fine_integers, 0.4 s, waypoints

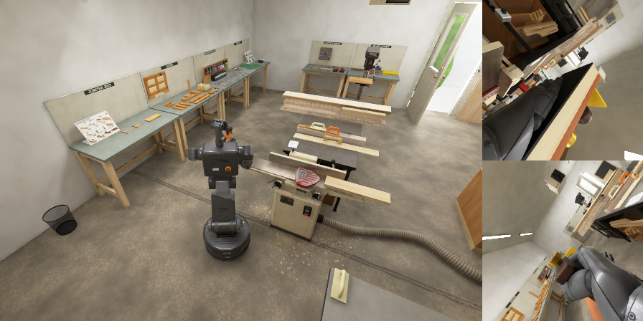R 495 33 1162, 88 45 17, 44 -89 7, 0, tips 16 48 116, 21 53 124, 5 35 119, -11 42 118, -28 54 109. L 581 -47 1099, 19 -42 88, -36 81 47, 29, tips 54 -104 74, 27 -143 97, 4 -153 102, -18 -145 98, -40 -122 85. Base. Camera -1495 -109 2289, 80 -3 -59, -5 -100 -1
49540,3272,116159,-17838,-5004,-21515,0,1638,4842,11622,2066,5306,12413,543,3479,11878,-1088,4221,11787,-2761,5366,10850,58091,-4734,109883,4769,1065,4132,2897,5400,-10426,7408,2658,-14338,9665,410,-15309,10158,-1776,-14512,9772,-3956,-12248,8530,0,0,0

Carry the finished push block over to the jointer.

49546,3279,116259,-17986,-5019,-21371,0,2058,7727,9835,1855,2484,10884,542,3441,11873,-1088,4222,11784,-2572,5196,10834,58096,-4843,110146,4840,1011,4146,2773,4971,-10558,7416,2644,-14361,9650,405,-15311,10153,-1771,-14516,9780,-3945,-12197,8551,-661,-1327,2
